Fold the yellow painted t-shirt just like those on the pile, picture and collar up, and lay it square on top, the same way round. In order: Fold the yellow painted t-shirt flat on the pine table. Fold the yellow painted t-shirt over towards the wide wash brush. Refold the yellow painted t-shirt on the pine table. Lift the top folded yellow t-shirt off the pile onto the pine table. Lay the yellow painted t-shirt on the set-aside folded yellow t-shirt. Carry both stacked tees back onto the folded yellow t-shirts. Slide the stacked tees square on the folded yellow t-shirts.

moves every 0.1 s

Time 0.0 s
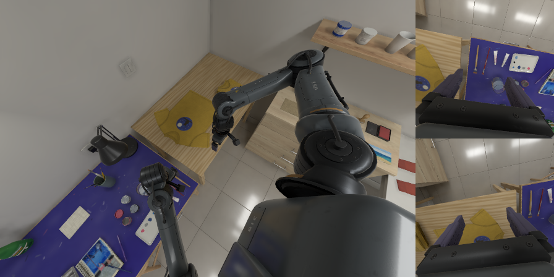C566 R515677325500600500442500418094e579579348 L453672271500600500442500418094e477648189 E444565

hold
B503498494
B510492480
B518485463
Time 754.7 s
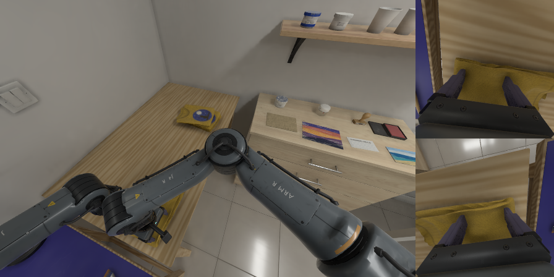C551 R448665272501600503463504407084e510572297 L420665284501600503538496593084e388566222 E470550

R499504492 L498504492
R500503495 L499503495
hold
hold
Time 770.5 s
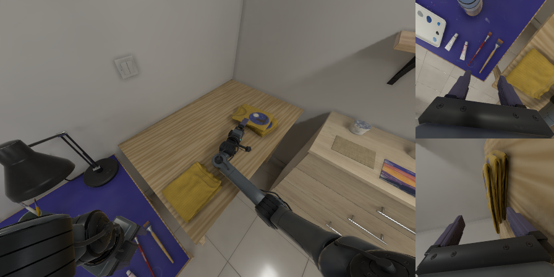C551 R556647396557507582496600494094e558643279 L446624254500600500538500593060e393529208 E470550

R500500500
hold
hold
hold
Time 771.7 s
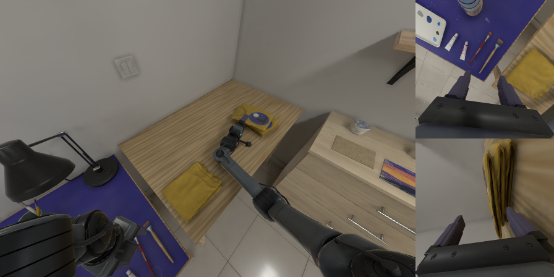C551 R558647404557507582496600494094e556639284 L446624254500600500538500593060e393529208 E470550

R504500511
R505500510
R505500509
R505500508
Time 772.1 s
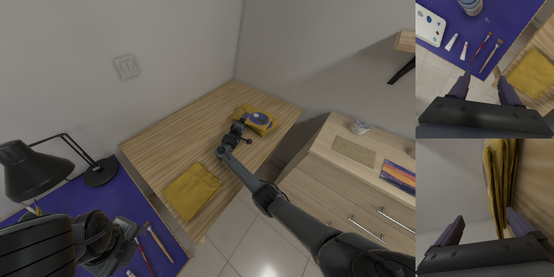C551 R560647408557507582496600494094e555637287 L446624254500600500538500593060e393529208 E470550

R505500507
R504500506
R504500505
R504500504
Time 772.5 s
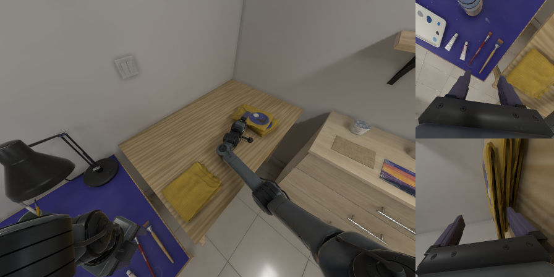C551 R563647411557507582496600494094e555635289 L446624254500600500538500593060e393529208 E470550

hold
R501500501
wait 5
R501500501
hold
hold
hold
R500500500500500500490
hold
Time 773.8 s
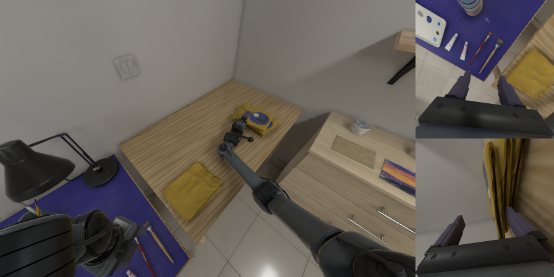C551 R563647412557507582496600494094e555635289 L446624254500600500538500593060e393529208 E470550

hold
hold
hold
hold
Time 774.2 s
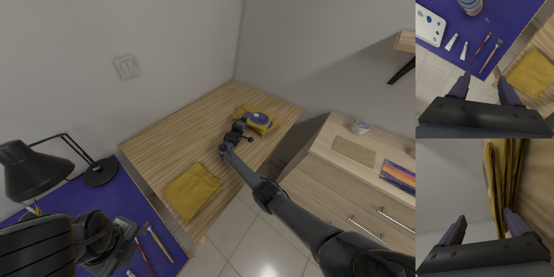C551 R563647412557507582496600494084e555635289 L446624254500600500538500593060e393529208 E470550

R500500500500500500490
hold
hold
hold
R500500500500500500490
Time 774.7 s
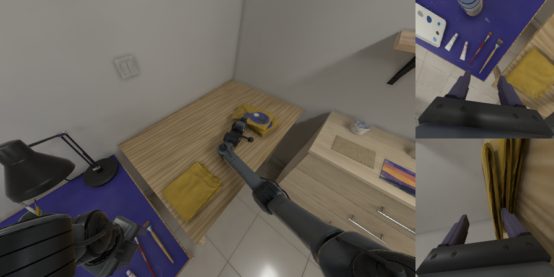C551 R563647412557507582496600494074e555635289 L446624254500600500538500593060e393529208 E470550

hold
hold
hold
R500501500500500500490
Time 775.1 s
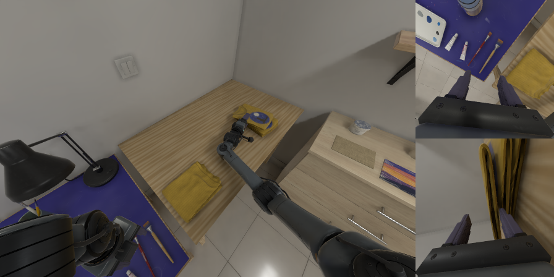C551 R563647412557507582496600494057e555635289 L446624254500600500538500593060e393529208 E470550

hold
R500501500500500500490
R500501500
R500501500500500500490
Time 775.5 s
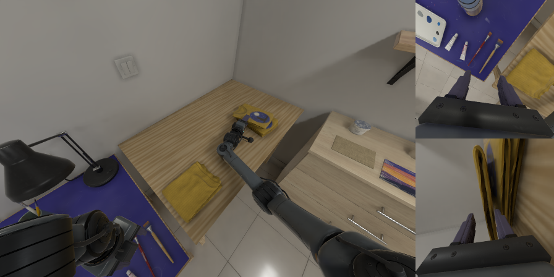C551 R563648412557507582496600494037e555635289 L446624254500600500538500593060e393529208 E470550

R500502500
R500502500501500500492
hold
R500501501500500500474
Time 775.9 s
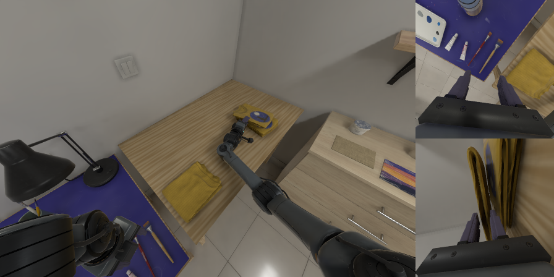C551 R563649412557507582496600495021e555635289 L446624254500600500538500593060e393529208 E470550

hold
R500501500
hold
hold
hold
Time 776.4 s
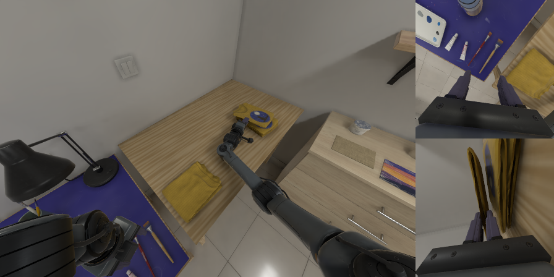C551 R563649412557507582495600494013e555635289 L446624254500600500538500593060e393529208 E470550

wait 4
R500498500
R500497500
R499496500501499499500
R499496500
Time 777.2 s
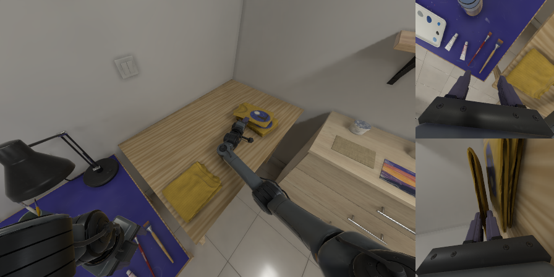C551 R563648412557507582496600494013e555635289 L446624254500600500538500593060e393529208 E470550

R499496500
R499496499501499500500
R499495499
R500496498501499499500
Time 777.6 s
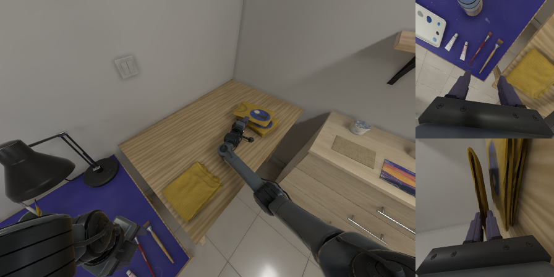C551 R562646411556506583496600496013e557636288 L446624254500600500538500593060e393529208 E470550

R499496497501499499500
R499496496502499499500
R499496495
R500496494501499499500
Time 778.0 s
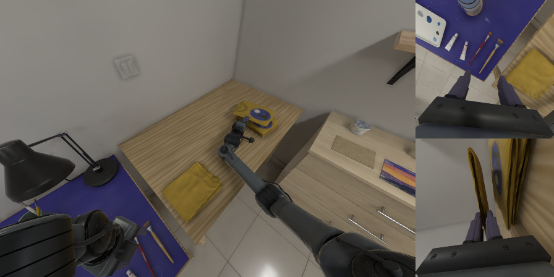C551 R562645410555504584497600497013e558637287 L446624254500600500538500593060e393529208 E470550

R500496493501499499500
R500496491501498499500
R500496488501497499500
R501497486501495499500
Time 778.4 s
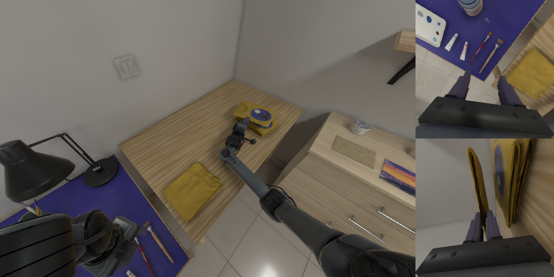C551 R562643405552502585499600498013e563641283 L446624254500600500538500593060e393530208 E470550

R502498484501493500500
R502497481501491500500
R501498479501490500500
R501499477501490500500
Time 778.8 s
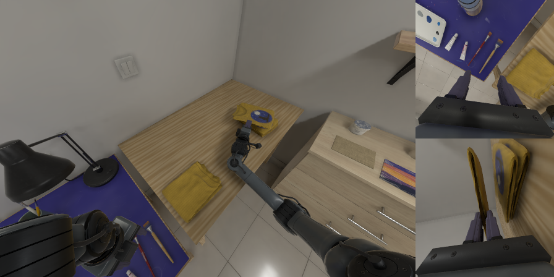C551 R562642397540502592499600499013e577646273 L446624254500600500538500593060e393530208 E470550

R502499475501490499500
R502499474501490499500e541500477
R502500473501490500500
R502501472501490500500
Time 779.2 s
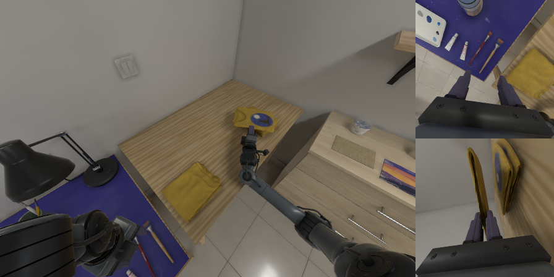C551 R562642387527501596500600499013e594646262 L446624254500600500538500593060e393530208 E470550

R502501472501490500500
R502502471501489500500
R501502471501489500500
R502502471501489499500
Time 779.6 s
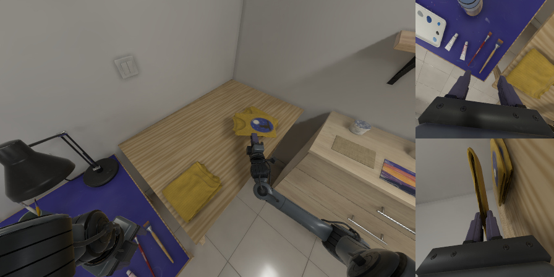C551 R563643372509500600499600500013e611641251 L446624254500600500538500593060e393530208 E470550

R501503472501489500500
R501504472500488500500
R502504473500489500500
R502504474501489500500
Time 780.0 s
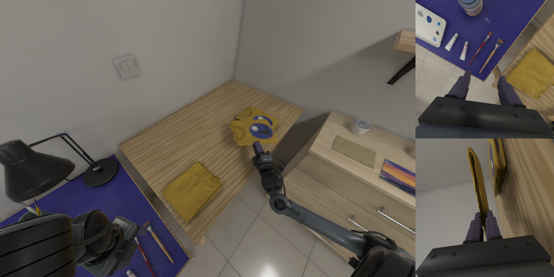C551 R563644359492500600500600500013e626631243 L446624254500600500538500593060e393530208 E470550

R500505475501489500500
R500506476500489500500
R500505478500489500500e521471498
R500505479500489500500
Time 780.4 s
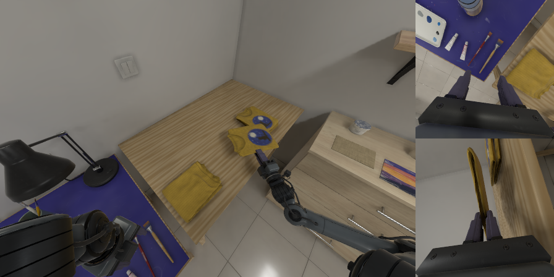C551 R563647349476500597500600500013e636618240 L446624254500600500538500593060e393529208 E470550

R500505481501490500500
R499506481501490500500
R499507483501490500500
R500507485500491500500
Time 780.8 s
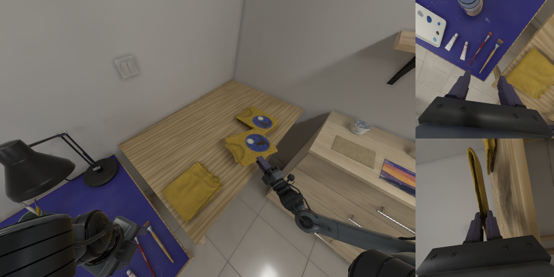C551 R562650340459499591500600501013e642609240 L446624254500600500538500593060e393530208 E470550

R500506487500492500500
R499506487501492500500
R499507488501492500500
R499507488500492501500
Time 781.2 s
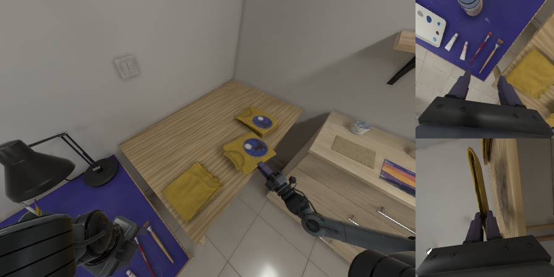C551 R562652334449499586500600501013e644604240 L446624254500600500538500593060e393530208 E470550

R499506490500492501500
R499506491501493500500
R499506491501493500500
R499506492500493500500
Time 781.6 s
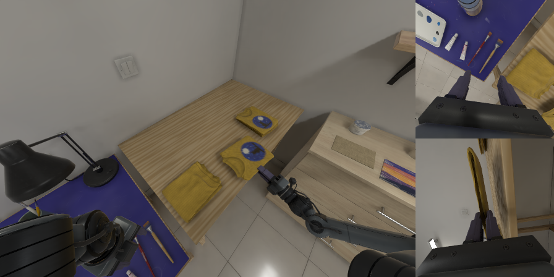C551 R562656329438498579499600501013e645602242 L446624254500600500538500593060e393530208 E470550

R499505493500494500500
R499505494501494501500
R499505493501494501500
R499504494500495500500
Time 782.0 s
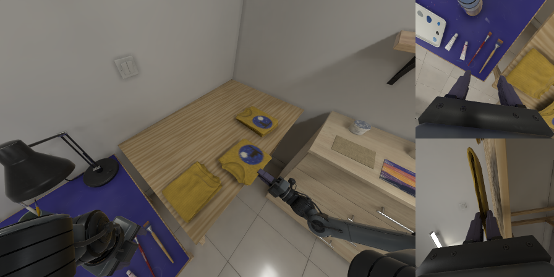C551 R561658326431497572498600502013e645601243 L446624254500600500538500593060e393530208 E470550

R500503497
hold
hold
hold
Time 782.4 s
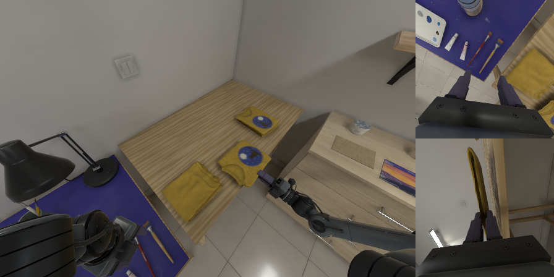C551 R561659325429498571499600501013e645600243 L446624254500600500538500593060e393530208 E470550

hold
R502501501
R504503502
R504505502
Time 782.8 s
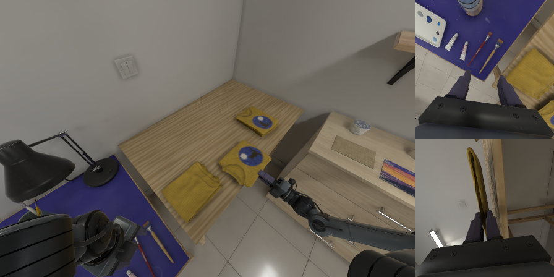C551 R562660326430498571499600501013e645601243 L446624254500600500538500593060e393530208 E470550

R504506502
R504506502500500500500
R503505501
R503505501
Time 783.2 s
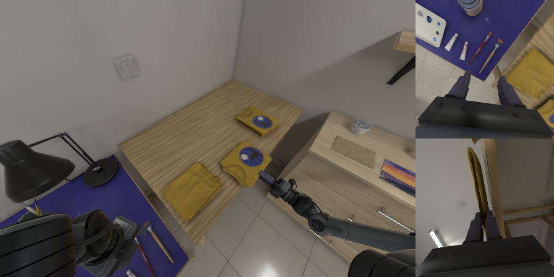C551 R564662326429498571499600501013e644602242 L446624254500600500538500593060e393530208 E470550

R502505501499500499500
R500503500
R500502500
hold
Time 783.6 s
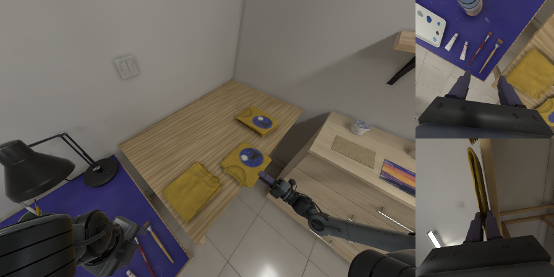C551 R564664327429500571500600500013e644603243 L446624254500600500538500593060e393530208 E470550

hold
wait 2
R500501501
R500502500
R500502500
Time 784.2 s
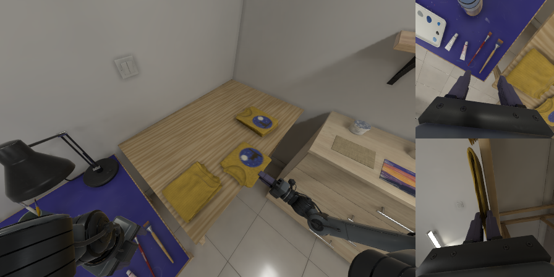C551 R564664327429500571500600500013e644603242 L446624254500600500538500593060e393530208 E470550

hold
R500501500
R500502500
hold
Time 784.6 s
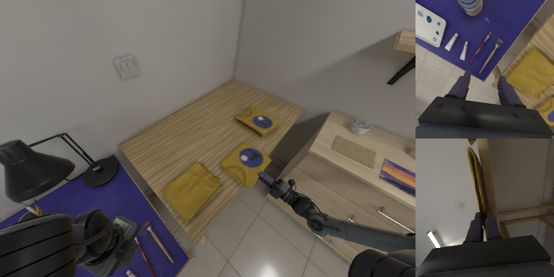C551 R564665327429500571500600500013e644604242 L446624254500600500538500593060e393530208 E470550

R500501500
R500501500
hold
R500501500
